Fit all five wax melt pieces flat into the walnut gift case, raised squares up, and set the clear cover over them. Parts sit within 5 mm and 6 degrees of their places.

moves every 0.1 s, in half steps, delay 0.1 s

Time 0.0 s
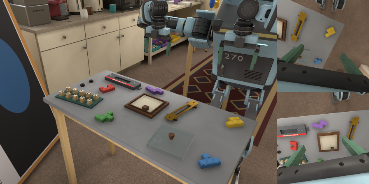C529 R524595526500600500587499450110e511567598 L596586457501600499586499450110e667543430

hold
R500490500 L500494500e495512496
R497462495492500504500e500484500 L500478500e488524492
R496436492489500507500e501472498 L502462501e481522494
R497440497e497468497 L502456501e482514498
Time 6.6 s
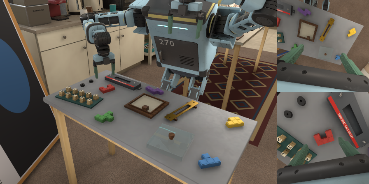C529 R453637541500600501586500552090e422574611 L546561480500600500584500446110e616531458

R505516491498490499500
R501504498
hold
hold
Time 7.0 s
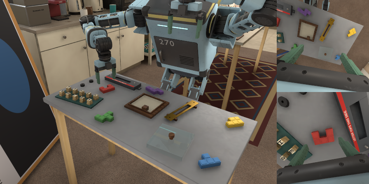C529 R454641539500600500580500560090e422577608 L546561480500600500584500446110e615531458

R502514501
R501528503
R501544503500502500500
R501548503
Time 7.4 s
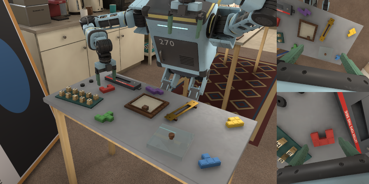C529 R454645539500600500580500560090e422578608 L546561480500600500584500446110e615531458

R501544503
R500532500
R500516500
hold
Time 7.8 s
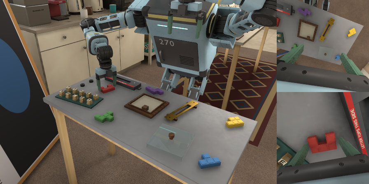C529 R455654539500600500581500559090e423582608 L546561480500600500584500446110e615531458

R500500500
hold
R500500500500500500495
hold
R500500500500500500495
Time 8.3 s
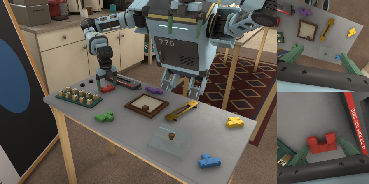C529 R455654539500600500581500559085e423582608 L546561480500600500584500446110e615531458

hold
R500500500500500500495
hold
R500500500500500500495
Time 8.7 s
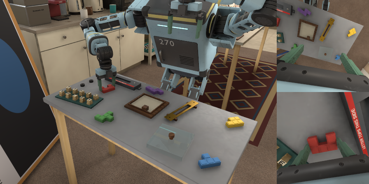C529 R455654539500600500581500559077e423582608 L546561480500600500584500446110e615531458

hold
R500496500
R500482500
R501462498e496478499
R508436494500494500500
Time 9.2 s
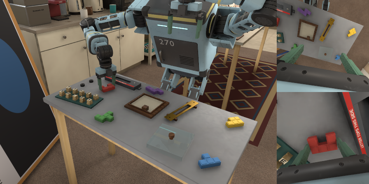C529 R455651539500600500581500559077e423581608 L546561480500600500584500446110e615531458

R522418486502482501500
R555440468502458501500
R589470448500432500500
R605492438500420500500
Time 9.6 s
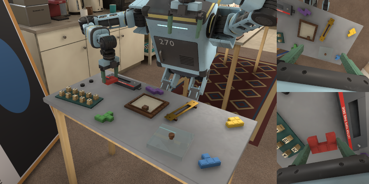C529 R466638533500600500560500580077e422578596 L546561480501600500584500446110e615531458

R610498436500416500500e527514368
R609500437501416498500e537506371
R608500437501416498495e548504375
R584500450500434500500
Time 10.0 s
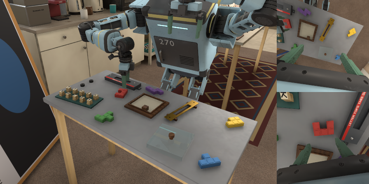C529 R486637521500600501509499600071e427579575 L546561480500600500584500446110e615530458

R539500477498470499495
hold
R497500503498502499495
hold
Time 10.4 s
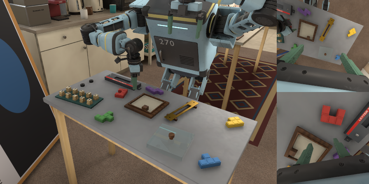C529 R494637516500600500487500599057e433580563 L546561480501600500584500446110e615530458

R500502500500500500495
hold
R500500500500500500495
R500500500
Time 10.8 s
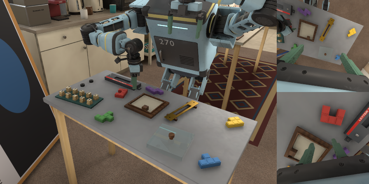C529 R494637516500600500487500599047e433580563 L546561480500600500584500446110e615530458

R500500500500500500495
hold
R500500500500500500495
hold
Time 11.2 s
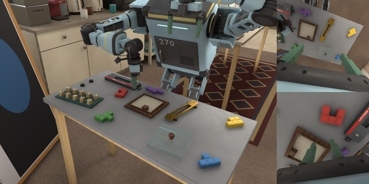C529 R494637516500600500487500599037e433580563 L546561480500600500584500446110e615530458

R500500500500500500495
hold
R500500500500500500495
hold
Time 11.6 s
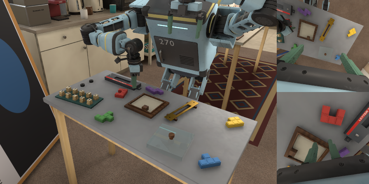C529 R494637516500600500487500599027e433580563 L546561480500600500584500446110e615530458

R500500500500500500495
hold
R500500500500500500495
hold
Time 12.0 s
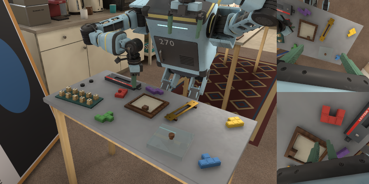C529 R494637516500600500487500599017e433580563 L546561480500600500584500446110e615530458

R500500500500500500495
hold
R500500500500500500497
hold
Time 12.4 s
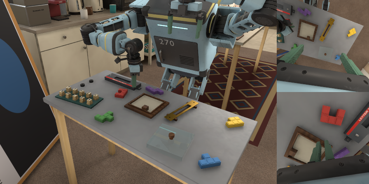C529 R494637516500600500487500599008e433580563 L546561480500600500584500446110e615530458

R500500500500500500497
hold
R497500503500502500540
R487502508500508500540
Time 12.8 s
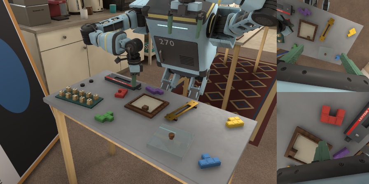C529 R494637516500600500487500599000e433580563 L546561480500600500584500446110e615530458

R472504514500518500540
R456506523500530500540
R443508532501538498540
R440512535501542498540
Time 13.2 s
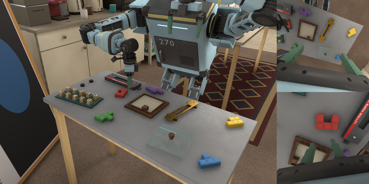C529 R487638520500600500504500600053e430580569 L546561480500600500584500446110e615530458

R445514532500538500530
R461516521500526500500
R479516512500514500500
R492510506
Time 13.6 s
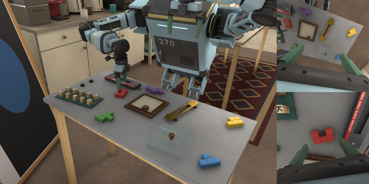C529 R477641526500600500527500596091e425581583 L546561480500600500584500446110e615530458

hold
hold
hold
R501512498
R501526498
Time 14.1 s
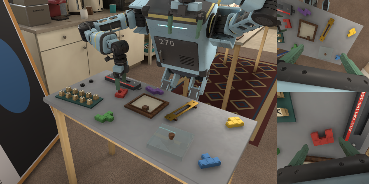C529 R476643526500600500528500596091e425582584 L546561480500600500584500446110e615530458

R500540500
R500546500e505516497
R500540500
R500530500
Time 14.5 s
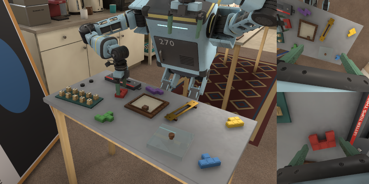C529 R476652526500600500528500596091e426585584 L546561480500600500584500446110e615530458

hold
R500504500
hold
hold
R500500500500500500495
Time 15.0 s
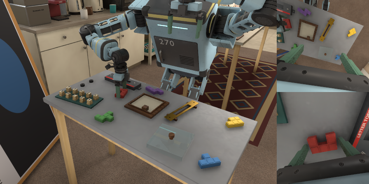C529 R476654526500600500528500596091e426586584 L546561480500600500584500446110e615530458

hold
R500500500500500500495
R500500500500500500495
R500500500500500500495
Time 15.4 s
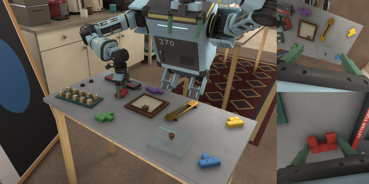C529 R476654526500600500528500596080e426586584 L546561480500600500584500446110e615530458

R500500500500500500495
R500500500500500500495
hold
R500490500502500501495
R500472500
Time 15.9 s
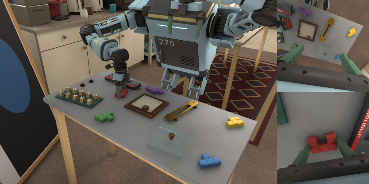C529 R476654526500600500528500596077e426586584 L546561480500600500584500446110e615530458

R506446496500498500500
R513422492500490500500
R539428477500470500500
R578456456500444500500e529482406
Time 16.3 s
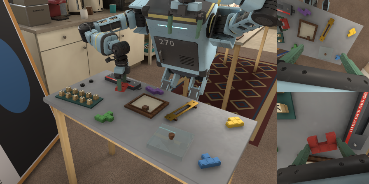C529 R480639524500600500518500598077e426581579 L546561480500600500584500446110e615530458

R602484441500428500500e548494381
R609496437500420500500e563500380
R609500437500418500500e573502387
R609500439498420499500e581500396
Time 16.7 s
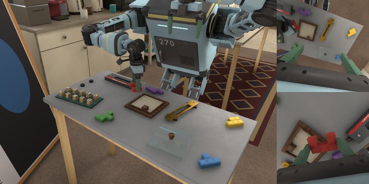C529 R503637511499600501462499593077e439580553 L546561480500600500584500446110e615530458

R601502443498426499500e578500412
R585506453500436500500e571500431
R562512466501454498500e555504455
R536524480499474497500e533510477
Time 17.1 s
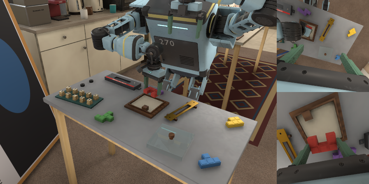C529 R520638501499600501426499568077e451580540 L546561480500600500584500446110e615530458

R516524491498488499500
hold
hold
R500500500
hold
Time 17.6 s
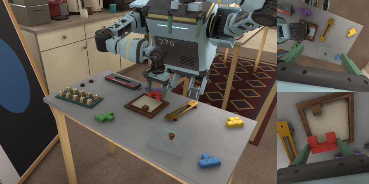C529 R523642499500600500421500561077e456581537 L546561480500600500584500446110e615530458

R497504501
R494510504
R494516506
R496522505
R497526501
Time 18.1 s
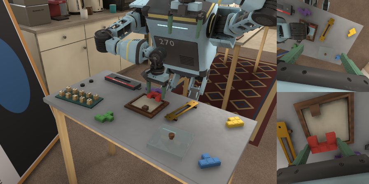C529 R522644500500600500421500561077e455583538 L546561480500600500584500446110e615530458

R498524499
R500518500
R506512502
R506508502
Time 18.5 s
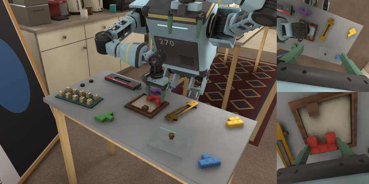C529 R522649500500600500421500561077e456586538 L546561480500600500584500446110e615530458

R504506501
hold
hold
R500500500500500500510
